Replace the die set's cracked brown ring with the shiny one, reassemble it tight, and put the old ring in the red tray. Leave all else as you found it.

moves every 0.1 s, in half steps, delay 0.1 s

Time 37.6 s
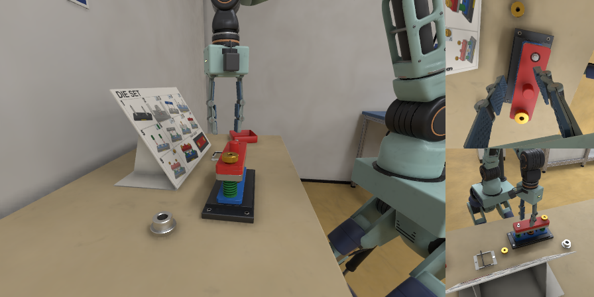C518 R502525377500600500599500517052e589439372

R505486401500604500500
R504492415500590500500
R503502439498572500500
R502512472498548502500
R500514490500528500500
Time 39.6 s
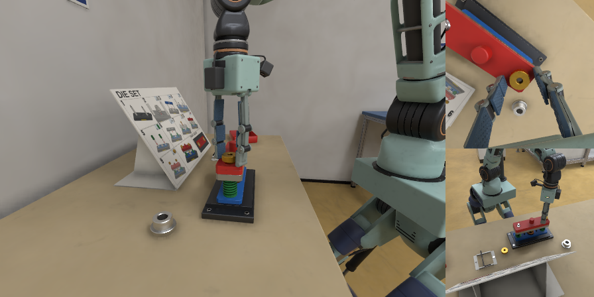C518 R504534351500600500567500425048e588440363

R500500500500500500460
R500500500500500500467
hold
hold
hold
R500500500500450500500
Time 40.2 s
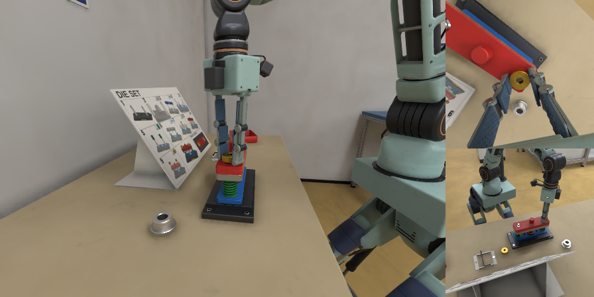C518 R504534351500600500567500425033e588440363

R500500500500400500500
R500500500500382500500
R500500500500382500500
R500500500502382500500
R500500498502382500500
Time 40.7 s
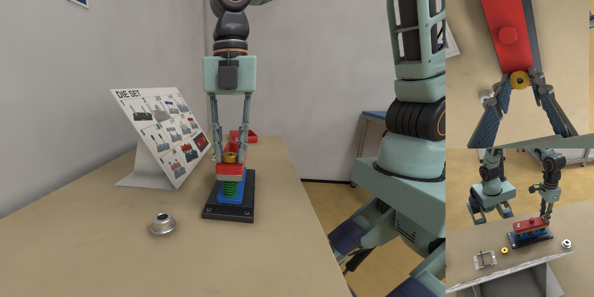C518 R504534351500600499600500498032e587440366

R500500500500382500500
R500500500500382500500
R500500500500382500500
R500500500500382500500
R500500500500380500500
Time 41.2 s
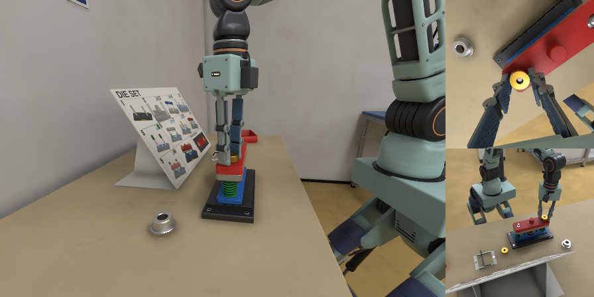C518 R504534351500600500546500589032e586440369

R500500500500382500500
R500500500502380500500
R500500500502382500500
R500500500502382500500
R500500500502382500500
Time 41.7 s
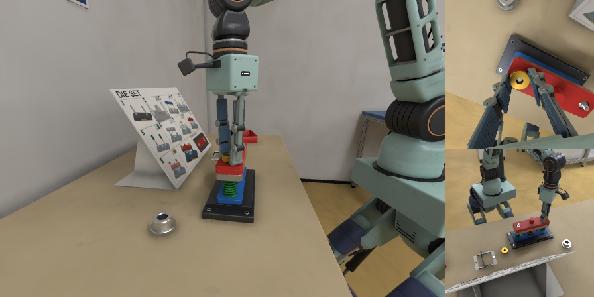C518 R504534351500600500440500580032e585440373

R500500500500382500500
R500500500500382502500
R500498500500382502500
R500498500500380502500
R500498500500382502500
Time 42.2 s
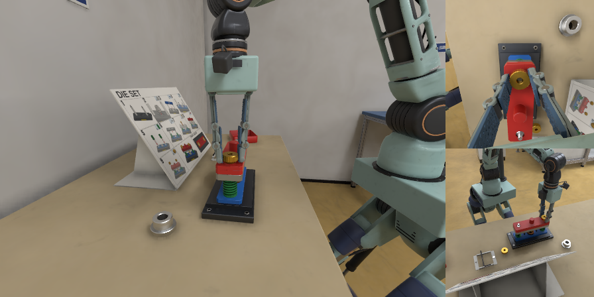C518 R504534351500600500402500481032e584441378

R500498500500382502500
R500498500500382502500
R500498500500390502500
R500498500500432502500
hold
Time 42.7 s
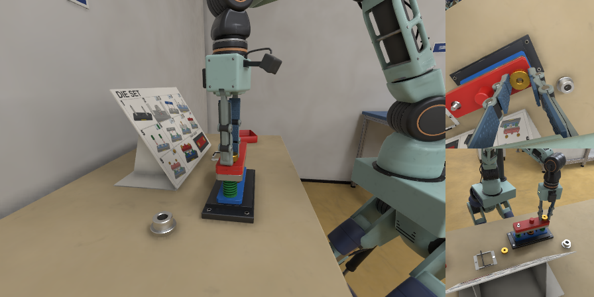C518 R504534351500600500473500404032e583442382

R500498500500496500500
hold
hold
R500498500500500500511
hold
hold
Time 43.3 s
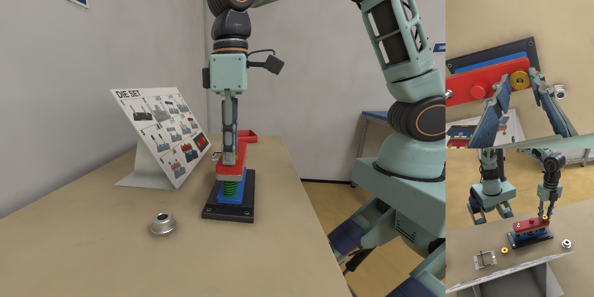C518 R504534351500600500483500401033e583442383

hold
R500502500500508500500
R500502500500550500500
R500500498498594500500
R500500498498616500500
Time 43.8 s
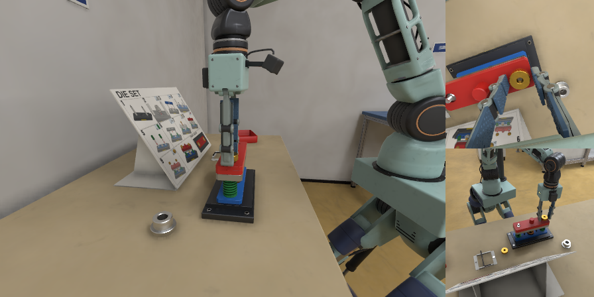C518 R504534351500600500468500405044e583442382

R500500502500620500500
R500500500500620500500
R500500500500618500500
R500500500500616498500
R500500500498620500500
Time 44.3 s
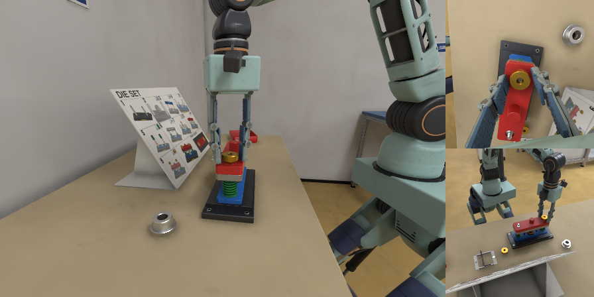C518 R504534351499600500401499486044e585441377

R500500500500618500500
R500500500500618500500
R500500500500620500500
R500500500498618500500
R500500500498618500500
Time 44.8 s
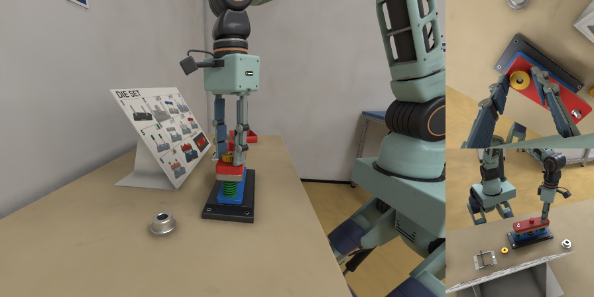C518 R504534351500600500436500577044e586440372

R500500500500616500500
R500500500500618500500
R500500500500618500500
R500500500500618500500
R500500500498620500500
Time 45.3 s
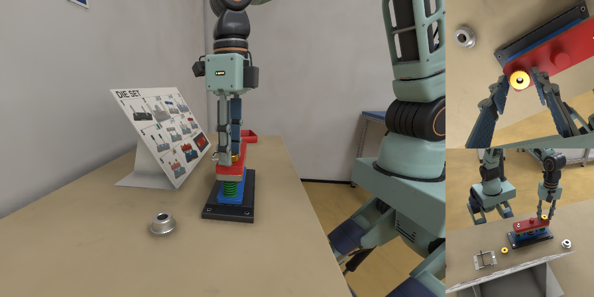C518 R504534351500600500551500586044e586440368

R500500500498620500500
R500500500500618500500
R500500500500618500500
R500502500500618500500
R500502500500618500500e502500492
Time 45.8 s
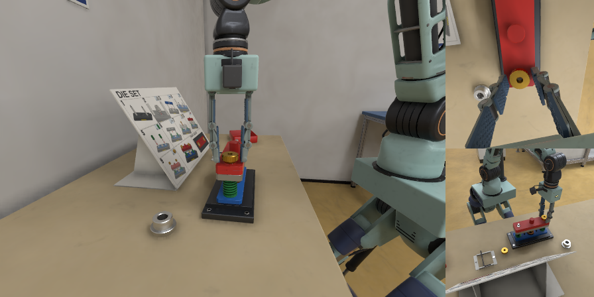C518 R504534351500600500600500491044e587440364

R500500500500610500460
R500498500500568500460
R500500500500522500460
R500500500500504500467
hold
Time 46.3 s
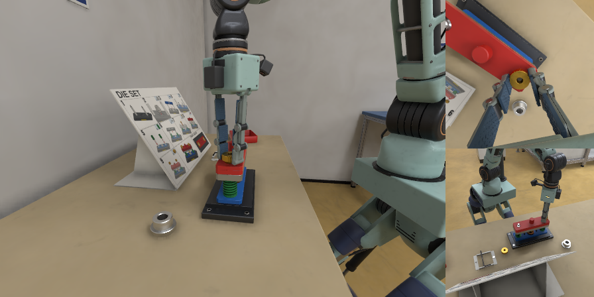C518 R504534351500600500567500425032e587440362

hold
R500500500500490500500
R500500500500448500500
R500500500500406500500
R500500500500386500500
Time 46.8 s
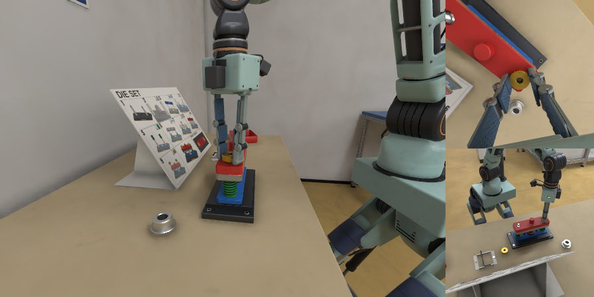C518 R504534351500600500572500431032e587440363

R500500500500382500500
R500500500500382500500
R500500500500382500500
R500500500500382500500
R500500500500380500500
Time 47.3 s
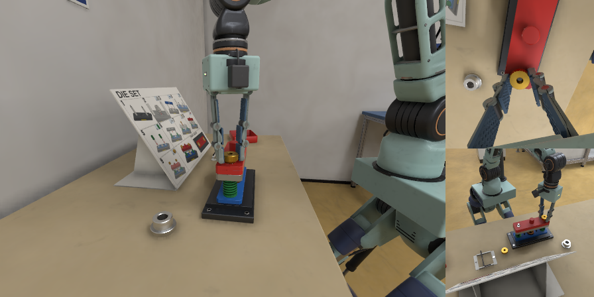C518 R504534351500600500595500530032e587440367

R500500500500382500500
R500500500500382500500
R500500500500382500500
R500500500500380502500
R500500500500382502500
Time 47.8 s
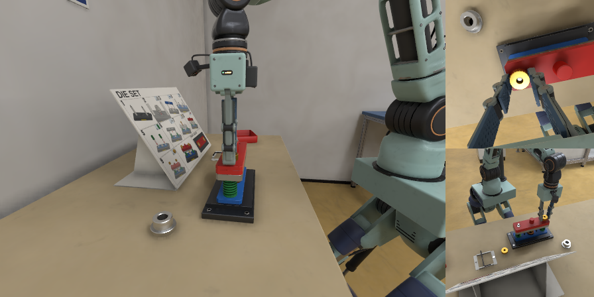C518 R504534351500600500503500600032e586440371

R500500500500382500500
R500500500502382500500
R500500500502380500500
R500500500500380502500
R500500500500380502500
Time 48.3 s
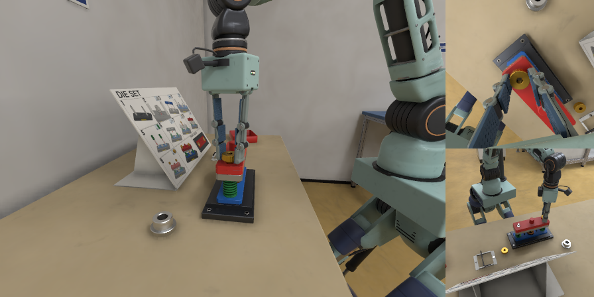C518 R504534351500600500411500546032e585441375

R500500498502382502500
R500500498502382502500
R500500500500382502500
R500500500500380502500
R500500500500382502500
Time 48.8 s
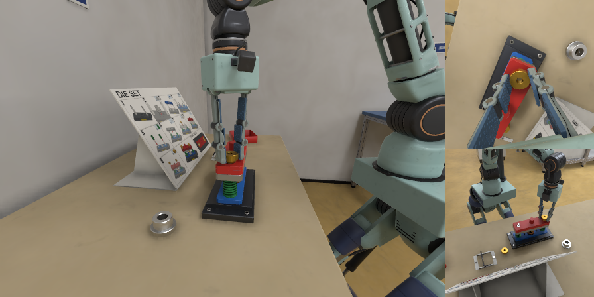C518 R504533351500600500420500440032e583441379

R500500500500390502500
R500500500500432502500
R500500500500476500500
hold
hold
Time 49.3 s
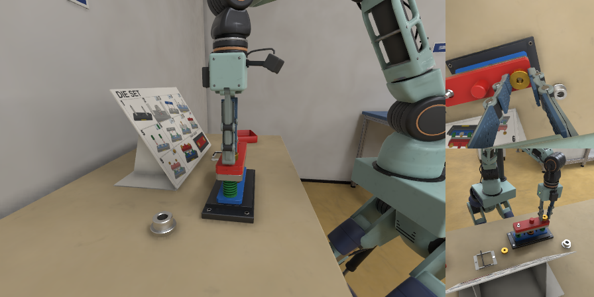C518 R504533351500600500483500401032e582442383

R500500500500500500512
hold
hold
hold
R500500500500508500500
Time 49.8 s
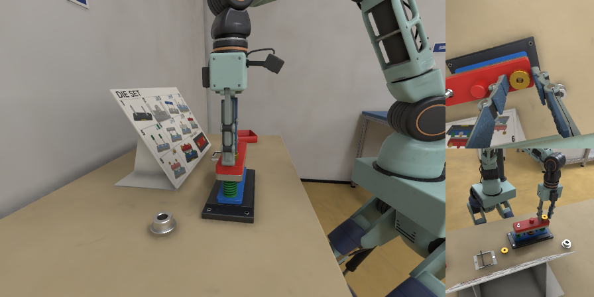C518 R504533351500600500483500401044e583442383

R500500500500550500500
R500500498498594500500
R500500498498614500500
R500500500500620500500
R500500500500620500500
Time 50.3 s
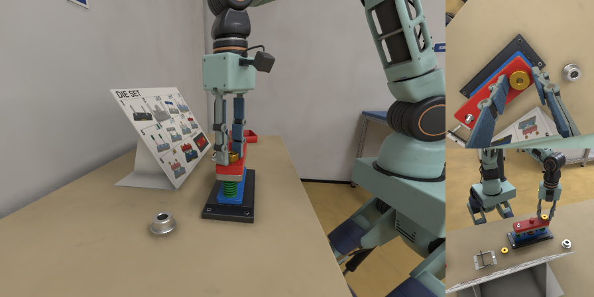C518 R504533351500600499431499427044e584441380

R500500500500618500500
R500500502500618500500
R500500500500618500500
R500500500500618500500
R500500500498618500500
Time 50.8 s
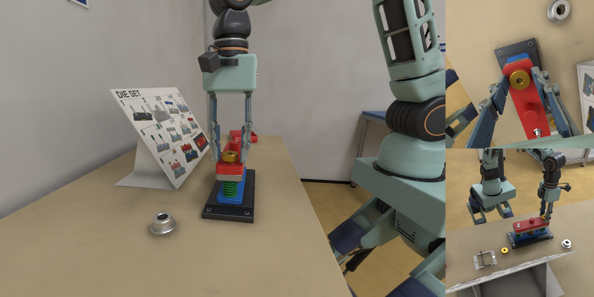C518 R504534351499600500402499520044e585440375

R500500500498618500500
R500500500500618498500
R500500500500620498500
R500500500500618500500
R500500500500618500500
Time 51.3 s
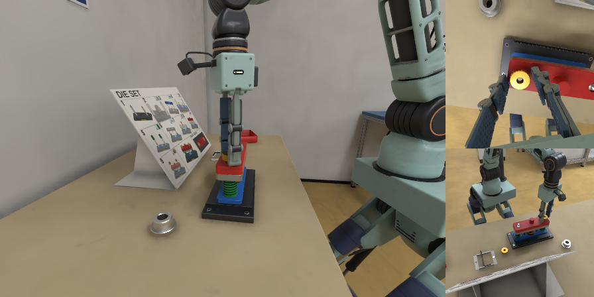C518 R504533351500600500475500597044e586440371

R500500500500618500500
R500500500500618500500
R500500500500618502500
R500500500500618502500
R500500500500618500500
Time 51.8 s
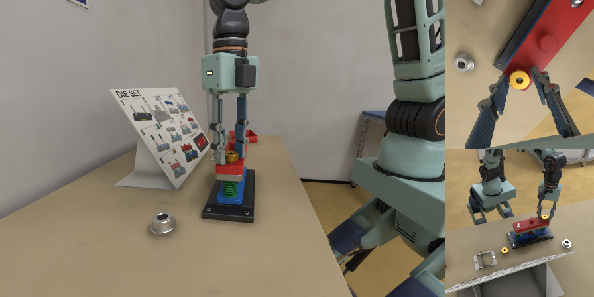C518 R504533351500600500583500555044e587440367

R500500500498618500500
R500500500500618500500e501500494
R500500500500620500500
R500500500500612500460
R500500498500570500460
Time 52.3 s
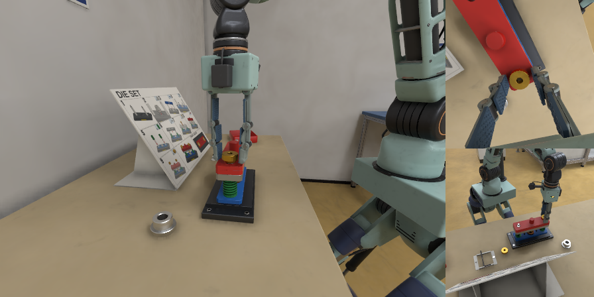C518 R504533351500600500586500449044e587440364

R500500500500524500460
R500500500500502500466
hold
hold
R500500500500492500500
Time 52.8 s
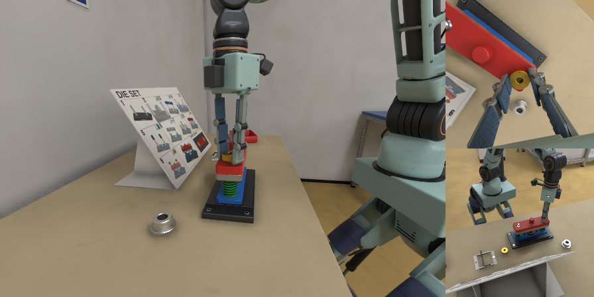C518 R504533351500600500566500425033e587440363

R500500500500450500500
R500500500500406500500
R500500500500384500500
R500500500500382500500
R500500500500382500500
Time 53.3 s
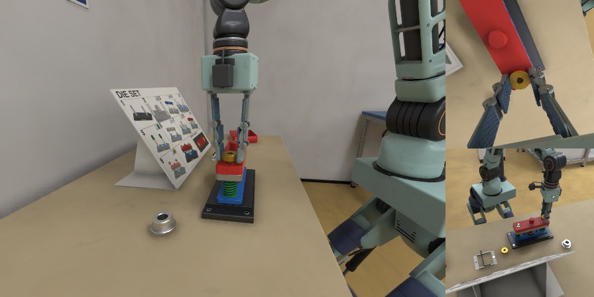C518 R504533351500600500597500475033e587440365

R500500500500380500500
R500500500500380500500
R500500500500382500500
R500500500500380500500
R500500500500380500500
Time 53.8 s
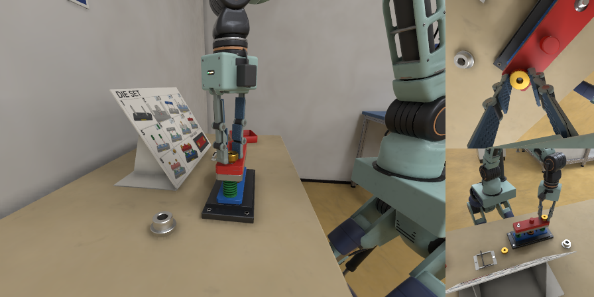C518 R504533351500600500573500568033e586440369

R500500500500382500500
R500500500502384500500
R500500500500384502500
R500500500500380500500
R500500500500380500500
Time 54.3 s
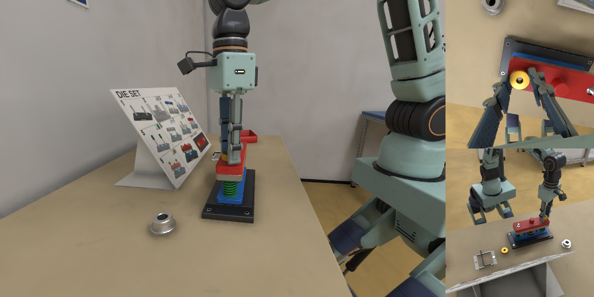C518 R504533351500600500460500592033e586440373

R500500500500382500500
R500500500500382502500
R500500500500382502500
R500500498502382500500
R500500498502382500500
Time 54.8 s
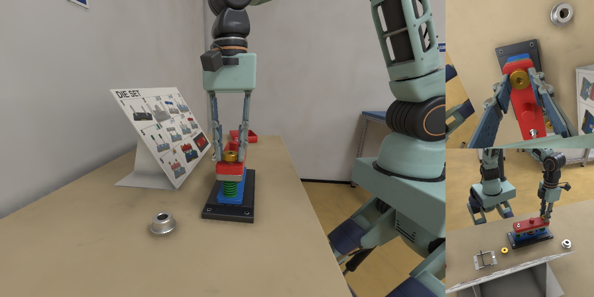C518 R504533351500600499400500502033e584441377

R500500500500380502500
R500500500500382500500
R500500500500382500500
R500498500500388500500
R500498500500430500500
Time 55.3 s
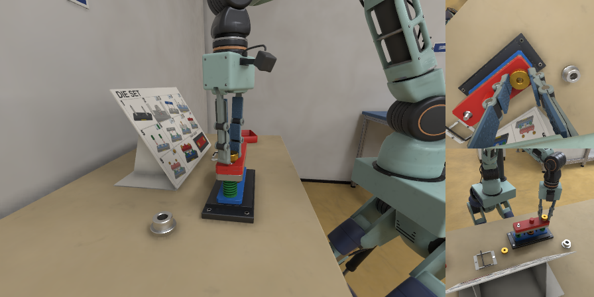C518 R504533351500600500453500412033e583442381

R500500500498476500500
hold
R500500498500500500500
hold
R500500500500500500511
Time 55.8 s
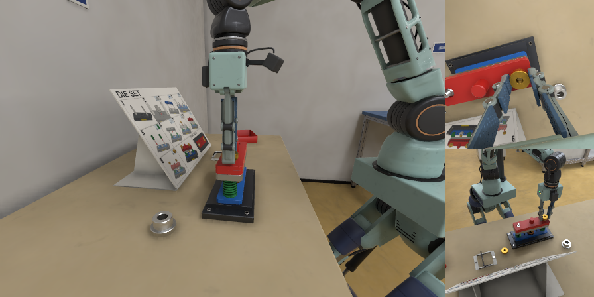C518 R504533351500600500483500401033e582442383

hold
hold
R500500500
R500500500500508500500
R500500500500550500500
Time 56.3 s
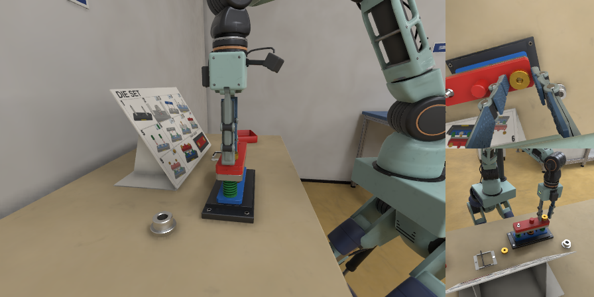C518 R504533351500600500482500402044e582442383

R500500500500594500500
R500500500500614500500
R500500500500618500500
R500500500500618500500
R500500500500618500500
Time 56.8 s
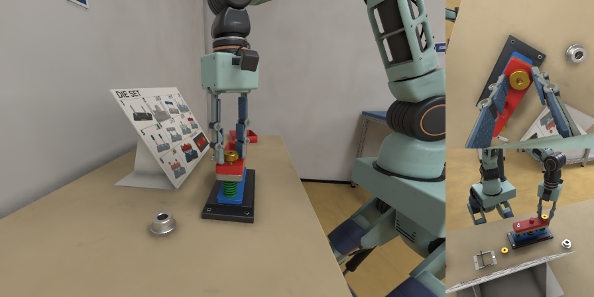C518 R504533351500600500411500455044e584441379

R500500500500618500500
R500500500500618500500
R500500500500618500500
R500500500498620500500
R500500500500618500500
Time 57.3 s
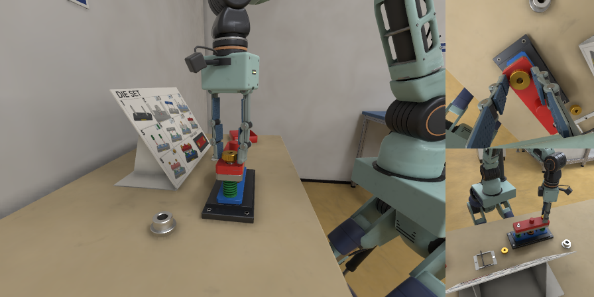C518 R504533351500600500420500560044e585440374

R500500500500618500500
R500500500500620500500
R500500500500618500500
R500500500500618500500
R500500500500620500500
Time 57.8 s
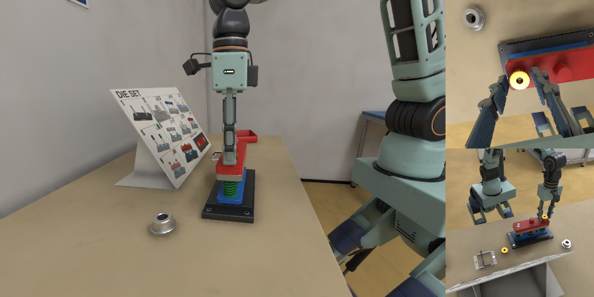C518 R504533351500600500508500600044e586440370

R500500500500618500500
R500500500500616500500
R500500500500616500500
R500500500500620500500
R500500500500620502500
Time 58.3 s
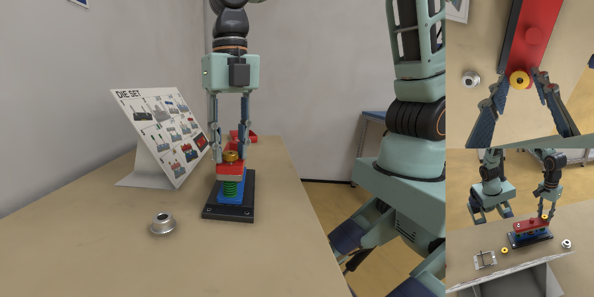C518 R504533351500600500593500536044e587440366

R500500500500610502460
R502500500500568500460
R500500500500524500460
R500500500500504500465
hold
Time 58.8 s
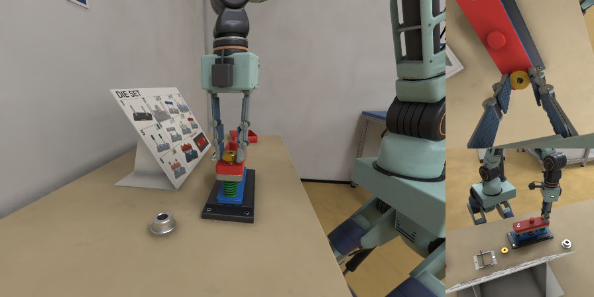C518 R504533351500600500592500461033e588440363

hold
R500500500500490500500
R500500500500450500500
R500500500500406500500
R500500500500384500500
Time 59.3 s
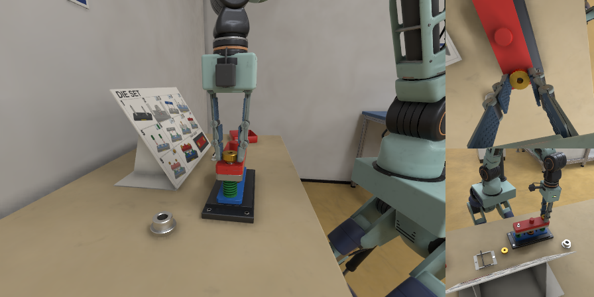C518 R504533351500600500599500486033e587440364

R500500500500382500500
R500500500500382500500
R500500500500382500500
R500500500500380500500e495500521
R500500500500382500500
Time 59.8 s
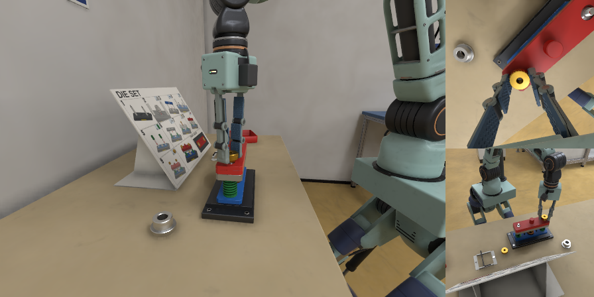C518 R504533351500600500564500577033e587440368

R500500500500382500500
R500500500502382500500
R500500500502382500500
R500500500500382500500
R500500500500382500500
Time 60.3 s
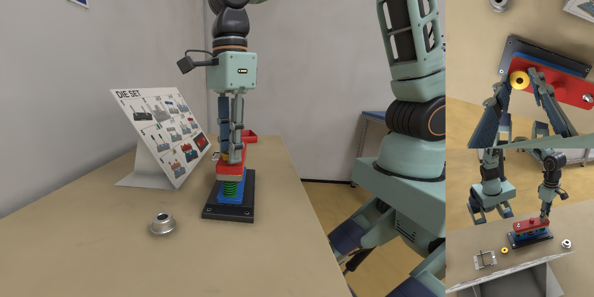C518 R504533351500600500449500586033e585440372

R500500500500382502500
R500500500500380502500
R500500500500380500500
R500500500502382502500
R500500500502382502500
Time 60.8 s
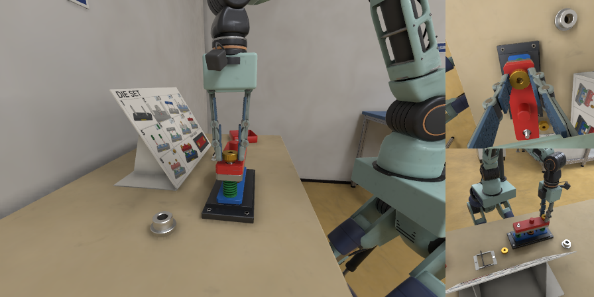C518 R504533351500600500400500492033e584441377

R500500500500382500500
R500500500500380500500
R500500500500382500500
R500498500500388500500
R500498500500432500500
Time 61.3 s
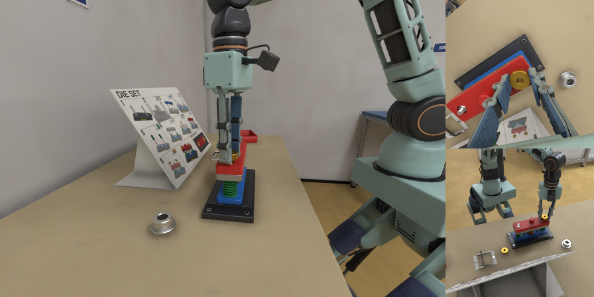C518 R504533351500600500464500407033e583442381

R500500500500476500500
hold
hold
R500500500500500500511
hold
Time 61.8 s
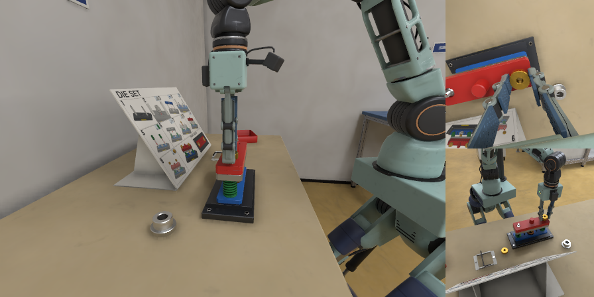C518 R504533351500600500483500401033e583442383

hold
hold
R500500498500508500500
R500500500500550500500
R500500500500594500500
